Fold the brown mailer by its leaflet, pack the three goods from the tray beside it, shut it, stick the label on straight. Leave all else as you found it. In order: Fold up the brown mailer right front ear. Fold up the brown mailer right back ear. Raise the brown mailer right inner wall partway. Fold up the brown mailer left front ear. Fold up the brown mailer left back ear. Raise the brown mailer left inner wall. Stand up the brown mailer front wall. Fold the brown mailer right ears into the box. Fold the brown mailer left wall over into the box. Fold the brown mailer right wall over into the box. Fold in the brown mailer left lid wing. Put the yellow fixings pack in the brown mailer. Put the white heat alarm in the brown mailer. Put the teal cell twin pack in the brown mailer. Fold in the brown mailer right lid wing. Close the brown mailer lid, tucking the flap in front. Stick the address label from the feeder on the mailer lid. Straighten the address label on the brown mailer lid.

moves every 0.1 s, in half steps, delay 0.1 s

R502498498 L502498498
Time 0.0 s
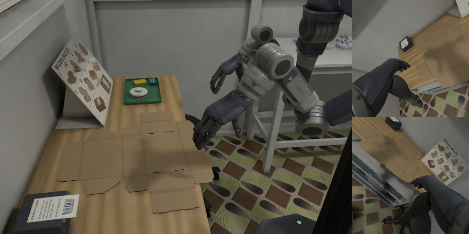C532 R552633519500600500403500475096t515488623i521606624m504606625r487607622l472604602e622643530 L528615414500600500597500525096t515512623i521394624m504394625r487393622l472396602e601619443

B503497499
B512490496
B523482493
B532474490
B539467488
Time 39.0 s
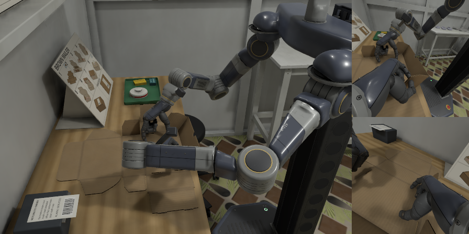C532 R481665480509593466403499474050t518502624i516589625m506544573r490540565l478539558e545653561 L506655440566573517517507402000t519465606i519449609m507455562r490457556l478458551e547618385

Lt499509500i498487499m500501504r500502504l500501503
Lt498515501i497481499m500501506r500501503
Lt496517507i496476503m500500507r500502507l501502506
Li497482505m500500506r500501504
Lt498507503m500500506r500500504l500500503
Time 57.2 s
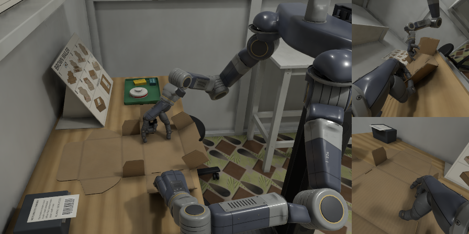C532 R481665480509593466403499474050t519502624i516589625m506544573r490540565l478539558e545653561 L495659407471582550513555417000t518462606i519448608m507456569r490460562l479460556e583638373

hold
Lm500500497r500499497l500499498
L497490506492498497500
L496470518482498496500m500500497l500499498
L495458526474500497500
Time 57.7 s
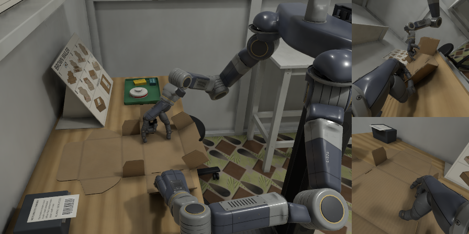C532 R481665480509593466403499474050t519502624i516589625m506544573r490540565l478539558e545653561 L495658407471583548514553416000t518462606i519448608m507456565r490459558l478459553e584637373

L494456531470500496500m500499498r499499499l500499499
L493460535468500496500e481450475
L493464537466500496500
L493466539467500494500i504515488r500498499
L492468543469500494500
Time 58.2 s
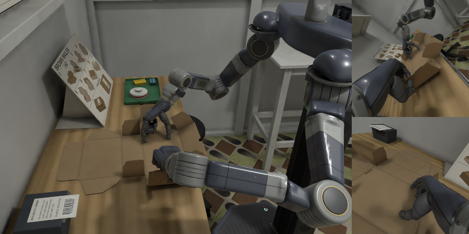C532 R481665480509593466403499474050t519502624i516589625m506544573r490540565l478539558e545652561 L494647415475594522516527405000t518462606i519448608m507455562r490458556l478458551e579626367

L492472545470500496500
L491476549472500496500
L491480551474500497500e451442506
L491484553478500497500
L491488553480500497500
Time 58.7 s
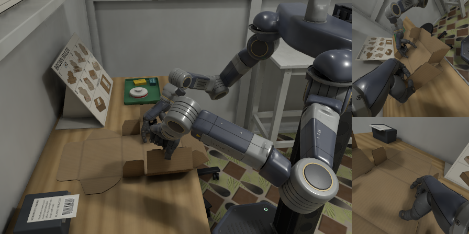C532 R481665480509593466403499474050t519502624i516589625m506544573r490540565l478539558e545653561 L492640427480598494517498401000t518462606i519448608m507455562r490457556l478458551e566610366

L491494555482500496500
L491498555484500496500
L491504555486500498500t502486492i504516487e456470530
L493506541492502499500
L496504518
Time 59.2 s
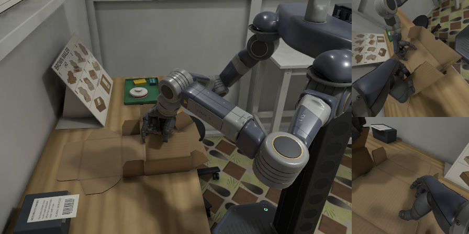C532 R481665480509593466403499474050t519502624i516589625m506544573r490540565l478539558e545653561 L490638441482596477517480403000t517462605i519448609m507455562r490457556l478458551e552600374

hold
L498502500
hold
L499502494t501493497i502509494
L501500480506500501500t499500500i500501500
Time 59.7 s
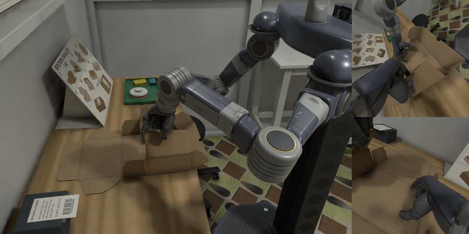C532 R481665480509593466403499474050t519502624i516589625m506544573r490540565l478539558e545653561 L489638443483596476516479404000t517462605i519448609m507455562r490457556l478458551e550599375

L503496464514500502500t500501500i500499500
L505492450522500503500t500503500i500497500
L507484446528500504500t500504500i499496500
L507470446530500504500t500507501i499489499m500501503r500501502l500501501e552528473
L510460457528500504500t499515501i498482499m500501507r500504503l501502505
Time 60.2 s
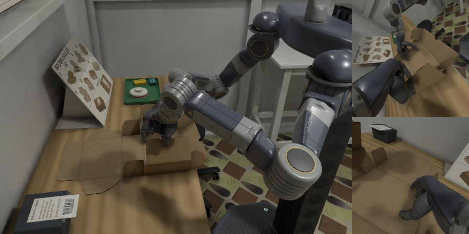C532 R481665480509593466403499474050t519502624i516589625m506544573r490540565l478539558e545653561 L491636433480598491517495402001t517466605i519445609m507455562r490457556l478458551e561606369

L514454472526496503500t498518507i497477502m500502507r500501505l500501503
L529470498522486501500t497515508i497482505m500501507r500501503l501502505
L551500529516476498500t499509504m499500505r500499505l501501504
L564520547512468498500t499504500e565532484
L568524551512466498500t500502499m500499502r500499503l500500502e568530487
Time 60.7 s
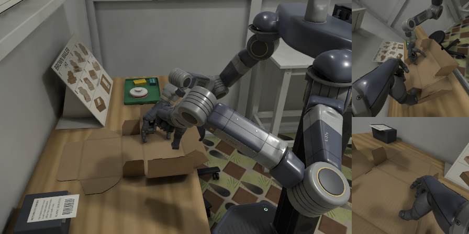C532 R481665480509593466403499474050t519502624i516589625m506544573r490540565l478539558e545653561 L498628431477597511527518405034t514486613i515419613m507457572r490459561l479461557e574614364

L568522551515466496500t500501500r500500502e564528492
L568524551515466496500l500500501
L568526551513466496500
L566528553513466496500r500501501
L551528545510466497500
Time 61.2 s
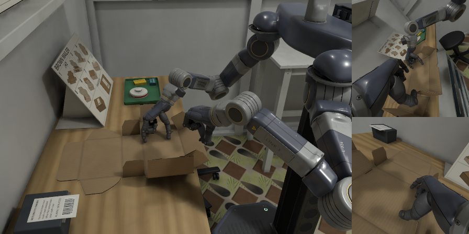C532 R482665480509593466403499474050t519502624i516589625m506544573r490540565l478539558e545653561 L518635445475596515557527422036t515488612i515418613m507456574r490459565l478461559e591622363

L528524530504464497500
L511522522501464496500
L502524516498464498500
L498526514498462498500
L498526514499462496500
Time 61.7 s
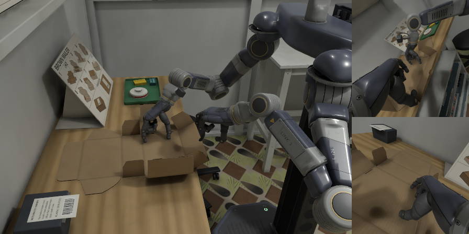C532 R482665480509593466403499474050t519502624i516590625m506544573r490540565l478539558e545653561 L526642454472596510580529447036t515488612i515418613m507456574r490460566l478461559e589633369

L496526514499462496500
L496526514496464497500
L498528514496464497500
L498528514497462496500e441530565
L496520512498472498500
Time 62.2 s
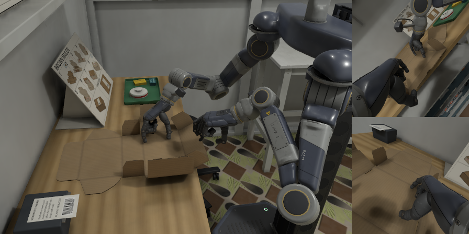C532 R482665480509593466403499474050t519502624i516590625m506544573r490540565l478539558e545653561 L526649457474596500594526478036t515488612i515418613m507456574r490460566l479461559e574644383

L497510506498488500500
hold
hold
hold
hold
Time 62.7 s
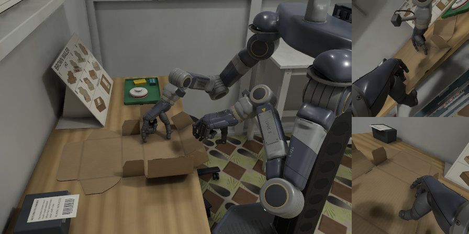C532 R482665480509593466403499474050t519502624i516590625m506544573r490540565l478539558e545653561 L526652459475597495596525490036t515488612i515418613m507456574r490460566l478461559e568647390

hold
L496500499
hold
L496502499
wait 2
L490530497
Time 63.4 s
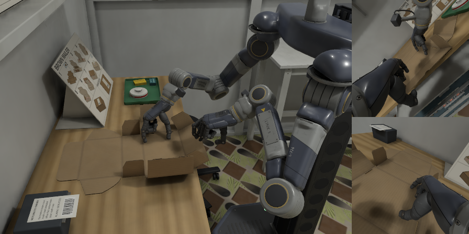C532 R482665480509593465403499474050t519502624i516590625m506544573r490540565l478539558e545653561 L526652458475597495596524490036t515488612i515418613m507456574r490460566l479461559e568647390

L478556495
L468552496
L460536495
L455502492e489490494
L455472492e471486504
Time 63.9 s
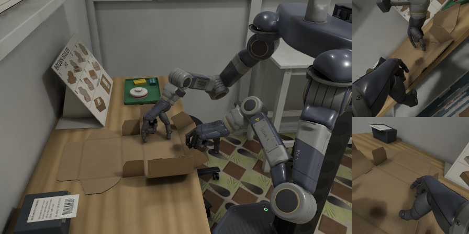C532 R482665480509593466403499474050t519502624i516590625m506544573r490540565l478539558e545653561 L519662457475597495596524490036t515488612i515418613m507456574r490460566l478461559e574646385

L452458494e463484507
L448458493500498498500e459482507
L447472491499498492500e459478509
L449484491500500488500t500498499e463478507
L466492496499500492500t500497499
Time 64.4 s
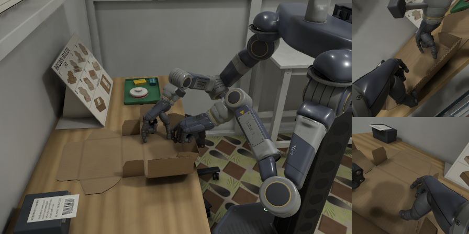C532 R482665480509593466403500474050t519502624i516590625m506544573r490540565l478539558e545653561 L507653455478597495597521491038t515490613i515418613m507456574r490460566l478461559e564641387

L486498498
L496500499500500500500t499497499
Lt499497499
Lt499499503i500496506
L496500499501500494500t499506511i500489512
